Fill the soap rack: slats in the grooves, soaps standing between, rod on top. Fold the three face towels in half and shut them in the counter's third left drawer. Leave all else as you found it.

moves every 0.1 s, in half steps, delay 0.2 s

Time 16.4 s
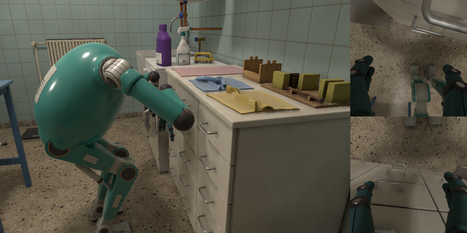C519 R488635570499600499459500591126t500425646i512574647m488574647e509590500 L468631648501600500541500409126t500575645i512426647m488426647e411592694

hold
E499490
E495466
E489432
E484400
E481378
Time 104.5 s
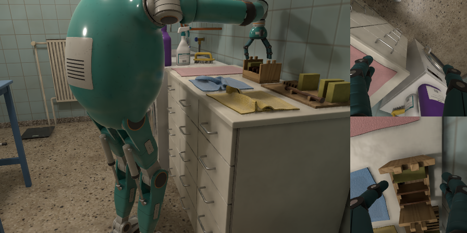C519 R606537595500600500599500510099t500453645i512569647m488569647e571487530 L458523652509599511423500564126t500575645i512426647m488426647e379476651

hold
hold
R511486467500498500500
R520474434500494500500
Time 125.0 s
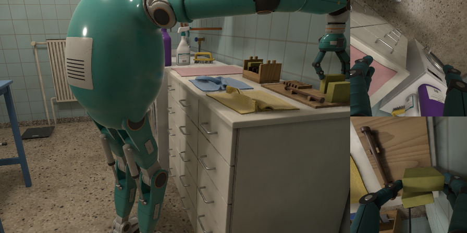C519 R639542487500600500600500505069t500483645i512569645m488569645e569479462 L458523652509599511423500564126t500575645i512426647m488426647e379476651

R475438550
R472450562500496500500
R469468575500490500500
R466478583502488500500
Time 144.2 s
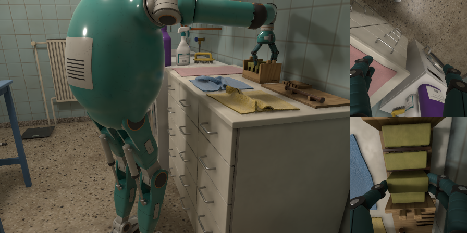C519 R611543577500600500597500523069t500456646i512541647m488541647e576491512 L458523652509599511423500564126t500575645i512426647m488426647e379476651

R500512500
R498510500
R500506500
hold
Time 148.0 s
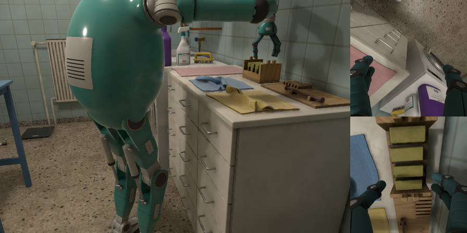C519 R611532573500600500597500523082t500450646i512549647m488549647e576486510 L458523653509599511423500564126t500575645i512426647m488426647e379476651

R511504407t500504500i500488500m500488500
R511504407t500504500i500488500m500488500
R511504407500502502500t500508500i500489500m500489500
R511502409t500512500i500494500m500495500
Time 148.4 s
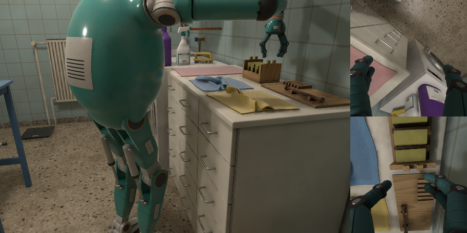C519 R613531551500600501597499523057t500460646i512533647m488534647e576483487 L458523653510599511423500564126t500575645i512426647m488426647e379476651

R510510413t500505500i500498500m500499500
R510516417t500505499i500494499m500495499
R510520421t500504500i500498500m500497500
R511518423t500506499i500496499m500496499
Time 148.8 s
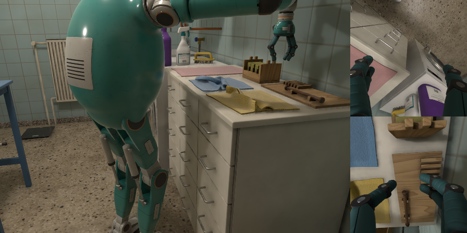C519 R615532534500600501597500523043t500468646i512528647m488529647e574480474 L458523652510599511423500564126t500575645i512426647m488426647e379476651

R512518421t500511497i500493498m500493498
R510518421t500501500i500501500m500501500
R510518421m500502501
R510520421
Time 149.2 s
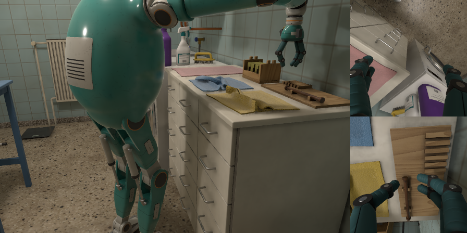C519 R617536517500600501597500523029t500476644i512522646m488523646e568474463 L458523652510599511423500564126t500575645i512426647m488426647e379476651

R510520421
R509520423
R510524437498500498500
R509532453
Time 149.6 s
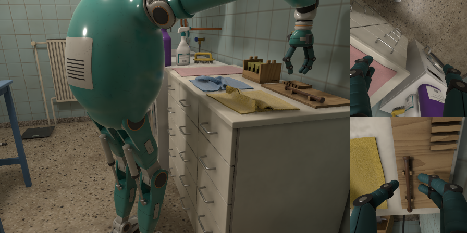C519 R619541498500600501597500523036t500473646i512525647m488526647e561464454 L458523652510599511423500564126t500575645i512426647m488426647e379476651

R506536462
R505532466
R504518478
hold
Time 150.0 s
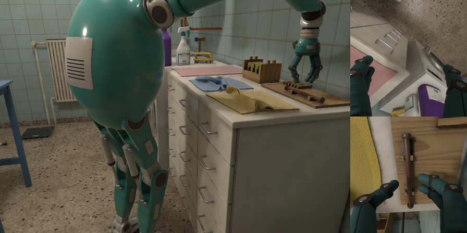C519 R620547490500600500597500523036t500473646i512526647m488526647e560463453 L458523653509599511423500564126t500575645i512426647m488426647e379476651

hold
R500500500
R500502500
R500514500
R500524502
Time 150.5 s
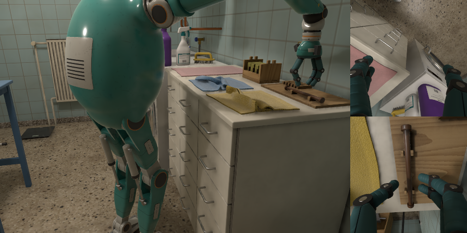C519 R620549488501600500597499523036t500473646i512526647m488526647e560463453 L458523653509599511423500564126t500575645i512426647m488426647e379476651

R502530502
R502528502
R500524502
R500520502
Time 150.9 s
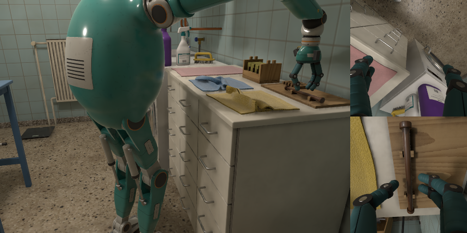C519 R621554489500600500597500522036t500473646i512526647m488526647e561466453 L458523652509599511423500564126t500575645i512426647m488426647e379476651

R500518500
R500514500500498500500
R500510500
hold
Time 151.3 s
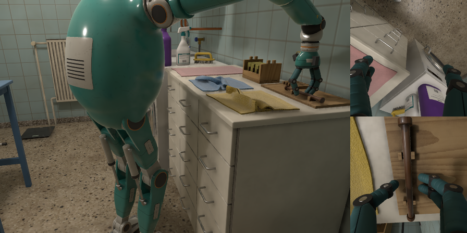C519 R621558489500600500597500523036t500473646i512526647m488526647e562469453 L458523652510599511423500564126t500575645i512426647m488426647e379476651

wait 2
Rt500505500i500495500m500494500
hold
Rt500505500i500495500
Rt500505500i500495500m500494500
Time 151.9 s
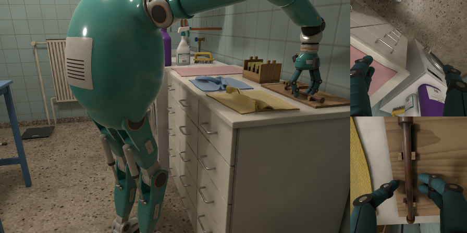C519 R621559489500600500597500523032t500475646i512524647m488524647e562469454 L458523652509599511423500564126t500575645i512426647m488426647e379476651

Rt500505500i500495500m500494500
Rt500505500i500495500m500494500
Rt500505500i500495500m500494500
Rt500505500i500495500m500494500
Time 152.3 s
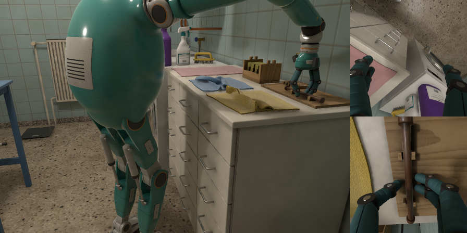C519 R621559489500600500597500523021t500480646i512519647m488518647e562469454 L458523652509599511423500564126t500575645i512426647m488426647e379476651

Rt500505500i500495500m500494500
Rt500505500i500495500m500494500
Rt500500499i500495500m500499499
Rt500503498i500498499m500496498
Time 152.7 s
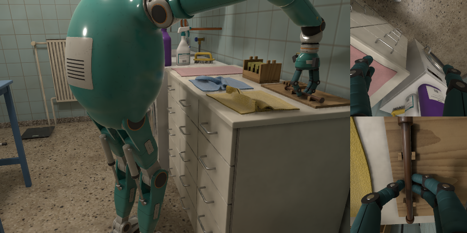C519 R621559489500600500597500523010t500485646i512513647m488512648e562469454 L458523652509599511423500564126t500575645i512426647m488426647e379476651

R500500500t500508497i500495498m500493497
Rt500513495i500493496m500491496
Rm500490496
hold
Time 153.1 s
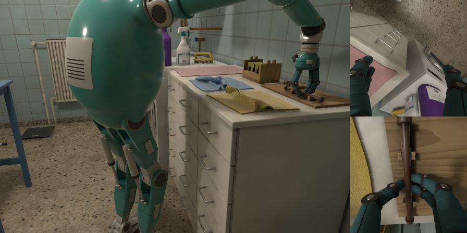C519 R621559489500600500597500523009t500485645i512512647m488511647e562469454 L458523652509599511423500564126t500575645i512426647m488426647e379476651

Ri500492497
hold
hold
R500490500
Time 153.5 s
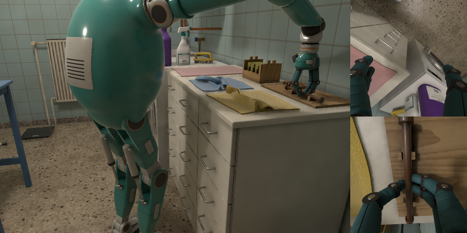C519 R621559489500600500597500523007t500487645i512512646m488511647e562469454 L458523652509599511423500564126t500575645i512426647m488426647e379476651

R500480500
R500476500
R500476500
R500476500
R500474504
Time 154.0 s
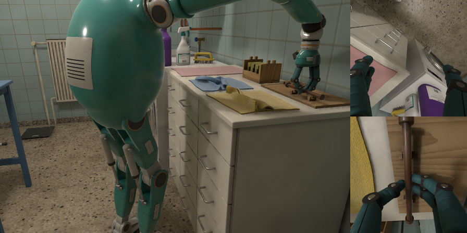C519 R621555489500600500597500523007t500487645i512512646m488511647e561467453 L458523652509599511423500564126t500575645i512426647m488426647e379476651

R500458520
R500440538
R499430548
R497434552
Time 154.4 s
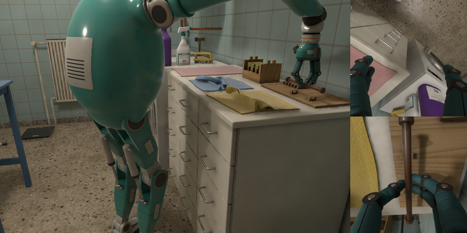C519 R621549490500600500597500523007t500487645i512512646m488511647e561465453 L458523652509599511423500564126t500575645i512426647m488426647e379476651

R496450560
R496468568e522526522
R497478572e523532530
R497478572e525532535
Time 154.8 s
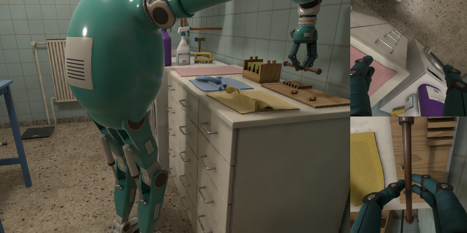C519 R620535502501600500597499523007t500487645i512512646m488511647e563466455 L458523652509599511423500564126t500575645i512426647m488426647e379476651

R495480570500502502500e524532538
R495478572e522526542
R491490575e524528548
R486496579
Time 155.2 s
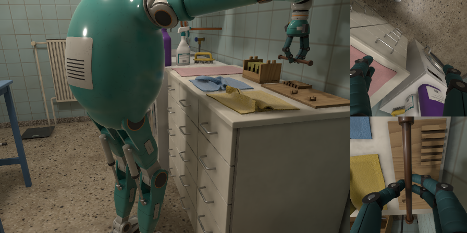C519 R620531517500600500597500523007t500487645i512512646m488511647e568472463 L458523653510599511423500564126t500575645i512426647m488426647e379476651

R486500581
R486498581
R486500581
R486498581
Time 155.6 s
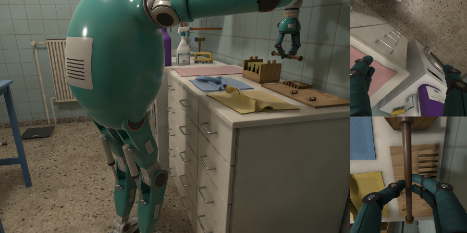C519 R617529536500600500597500523007t500487645i512512646m488511647e574480478 L458523653509599511423500564126t500575645i512426647m488426647e379476651

R484498581
R484500581502500498500
R486500581
R486498581
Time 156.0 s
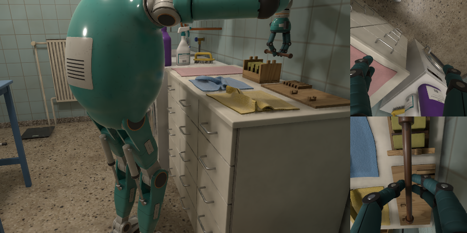C519 R614529553500600500597500523007t500487645i512512646m488511647e577483492 L458523653509599511423500564126t500575645i512426647m488426647e379476651

R486498581
R487500577
R488506561
R490514545
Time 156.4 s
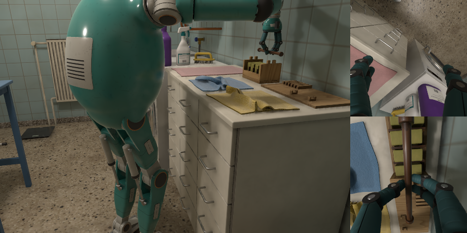C519 R612529568500600500597500522007t500487645i512512646m488511647e577485504 L458523652509599511423500564126t500575645i512426647m488426647e379476651

R493520535
R493520533
R496512522
hold
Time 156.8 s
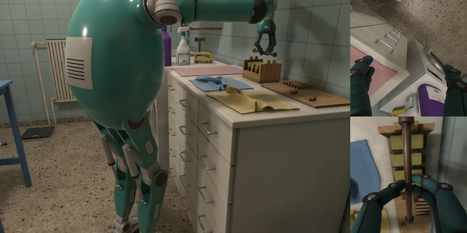C519 R610531579500600500597500523007t500487645i512512646m488511647e576486514 L458523652509599511423500564126t500575645i512426647m488426647e379476651

R500500500
hold
R500500500
hold
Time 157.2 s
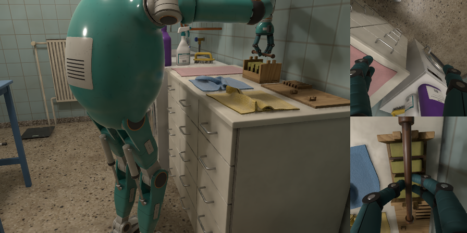C519 R610533582500600501597500523007t500487645i512512646m488511647e575487517 L458523652510599511423500564126t500575645i512426647m488426647e379476651

R500502500498498500500
R500506500
R500510502
R500512500500498500500
R500512500498498500500
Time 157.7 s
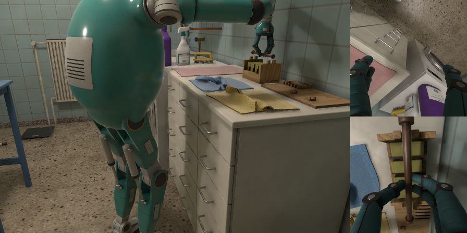C519 R610534582500600500597500523007t500487645i512512646m488511647e575487517 L458523652509599511423500564126t500575645i512426647m488426647e379476651

R502510500498498500500
R502508502
R500504500
hold
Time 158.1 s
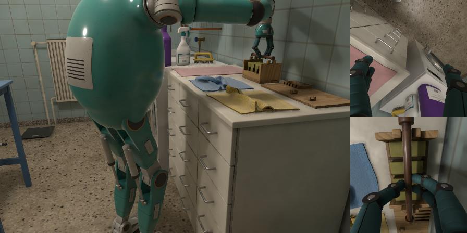C519 R610536582500600499597500525007t500487645i512512646m488511647e575488518 L458523652509599511423500564126t500575645i512426647m488426647e379476651

hold
hold
R500504500
R500508500500498500500
R500508500
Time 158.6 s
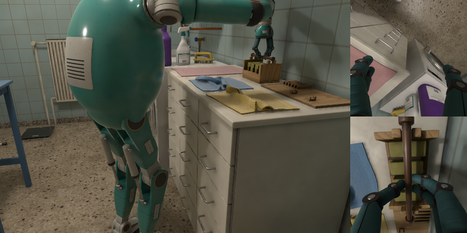C519 R610536582500600499597500525007t500487645i512512646m488511647e575488518 L458523652510599511423500564126t500575645i512426647m488426647e379476651

R500508500
R500508500
R500510502
R500510502
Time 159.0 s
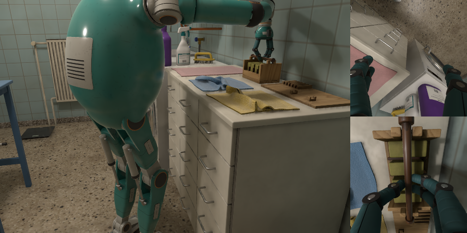C519 R610538582500600499597500526007t500487645i512512646m488511647e575489518 L458523652509599511423500564126t500575645i512426647m488426647e379476651

R500508500
R500504498
hold
R500500500
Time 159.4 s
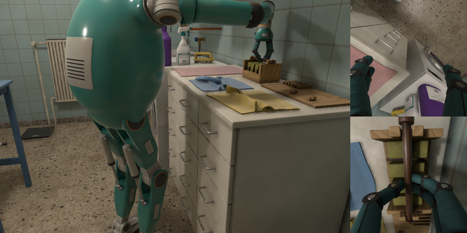C519 R610540583500600499597500526007t500487645i512512646m488511647e575490518 L458523653509599511423500564126t500575645i512426647m488426647e379476651

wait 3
Rt500505498i500496498m500495498
Rt500499500i500499500m500499500
Rt500498500i500502500m500502500
Rt500498500i500503500m500503500
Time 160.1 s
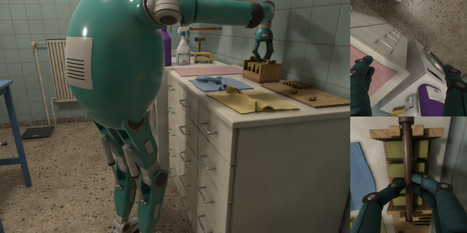C519 R610540582500600499597500526007t500487645i512512646m488511647e575490518 L458523652509599511423500564126t500575645i512426647m488426647e379476651

Rt500497500i500504500m500504500
Rt500493500i500508500m500509500
Rt500489500i500512500m500513500
Ri500510500
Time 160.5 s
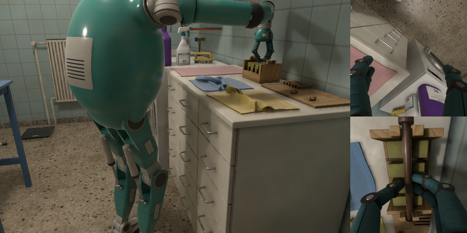C519 R610540582500600499597500526013t500484645i512514646m488513647e575490518 L458523652509599511423500564126t500575645i512426647m488426647e379476651

hold
hold
hold
hold
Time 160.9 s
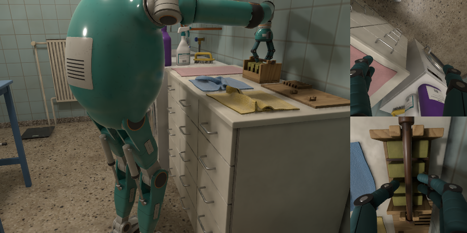C519 R610540582500600499597500526036t500473645i512525647m488526647e575490518 L458523652509599511423500564126t500575645i512426647m488426647e379476651

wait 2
R500484500
R500466500e500476500
R500456500
R498454498
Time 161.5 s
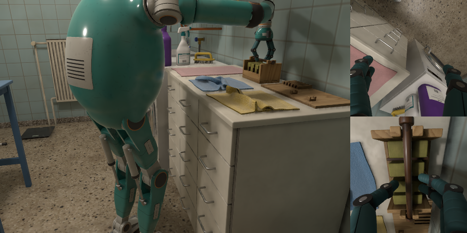C519 R610538582500600499597500526036t500473645i512526647m488526647e575490518 L458523652509599511423500564126t500575645i512426647m488426647e379476651

R489452493
R479448490
R483466492
R494488495
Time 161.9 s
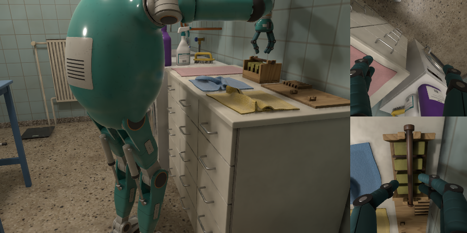C519 R608528582501600499597500526036t500473645i512526647m488526647e575484517 L458523653509599511423500564126t500575645i512426647m488426647e379476651

hold
hold
hold
hold
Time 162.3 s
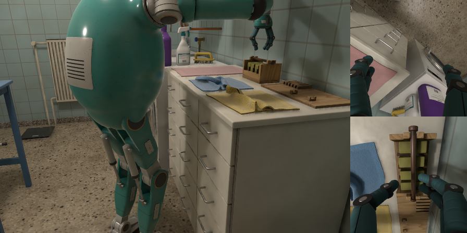C519 R607525581500600499597500526036t500473645i512526647m488526647e575483516 L458523653509599511423500564126t500575645i512426647m488426647e379476651

B498499498
B492496492
B484491483
B475486473
B467481465
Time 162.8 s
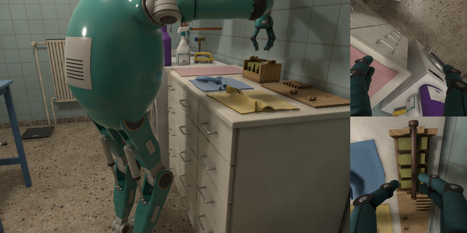C519 R607525574500600498597500523036t500473645i512526647m488526647e574483509 L460523650510599511424500565126t500575645i512426647m488426647e381476649

B459478457
B453475451
B447473445
B443471440
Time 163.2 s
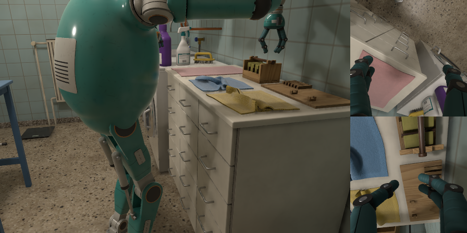C519 R607525535500600499599500511036t500473645i512526647m488526647e566483475 L471523628511599510433500574126t500575645i512426647m488426647e392476637

B440470437
B439469436
B438468435
B439469436
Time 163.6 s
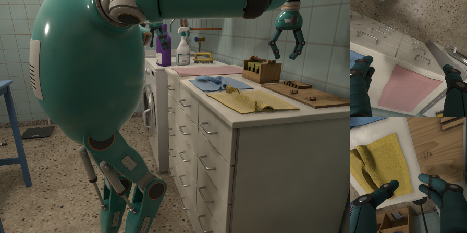C519 R599525485500600499600500495036t500473645i512526647m488526647e553483439 L480523598512599508446500584126t500575645i512426647m488426647e402476624

B441470438
B445472442
B450474447
B456477453
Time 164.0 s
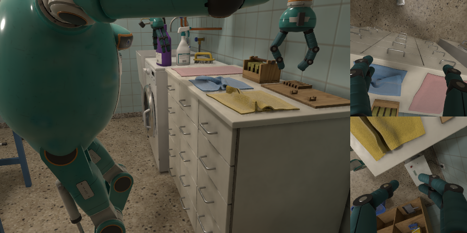C519 R577525422500600499597500474036t500473645i512526647m488526647e518483382 L484523558514599505464500593126t500575645i512426647m488426647e415476597

B463480460
B470484468
B478488476
B487493486
